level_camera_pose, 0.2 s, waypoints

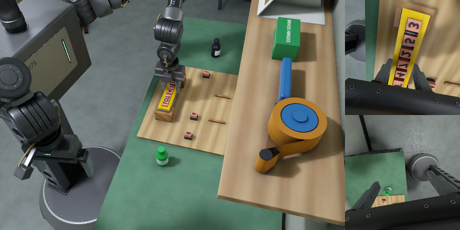R -275 693 383, 1 100 0, -99 1 11, 110. L -32 988 911, 0 100 0, 96 0 -27, 46. Camera 1070, -2 79 62, 100 3 0
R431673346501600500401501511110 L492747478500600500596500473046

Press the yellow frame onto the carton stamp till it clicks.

L492747478500600500596500473067
